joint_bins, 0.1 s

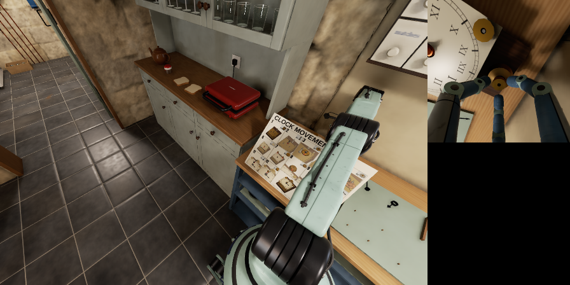R joints 83 73 28 8 79 13, 70 -704 902, 1 3 -100, -13 -99 -3, 32, tips 0 -24 147, 21 12 147, -21 12 146. Torso joints 281. Base. Camera 32 160 1529, 51 -42 -75, -64 -77 0

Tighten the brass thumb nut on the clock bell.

128 131 122 127 132 88 57 128 128 128 128 128 128 128 128 128 128 128 128 128
